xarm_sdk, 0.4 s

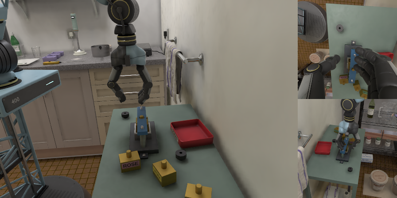R 607 0 133, 0 0 -100, 97 25 0, 42, tips 0 -34 176, 30 31 178, 0 32 178, -30 32 178. Camera 819 -663 403, -21 90 -38, 98 20 -5
arm.set_servo_cartesian([607.4, 0.4, 132.6, 180.0, -0.2, 104.7])
arm.set_gripper_position(237)
arm.move_thumb(0.0, -33.7, 176.1)
arm.move_index(30.3, 30.9, 178.2)
arm.move_middle(0.0, 32.0, 178.2)
arm.move_ring(-30.3, 31.5, 177.8)

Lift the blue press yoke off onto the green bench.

arm.set_servo_cartesian([654.0, -61.4, 97.5, 179.9, 0.0, 104.6])
arm.set_gripper_position(238)
arm.move_thumb(0.0, -33.6, 176.3)
arm.move_index(30.3, 31.3, 178.3)
arm.move_middle(0.0, 31.9, 178.1)
arm.move_ring(-30.3, 31.0, 177.7)
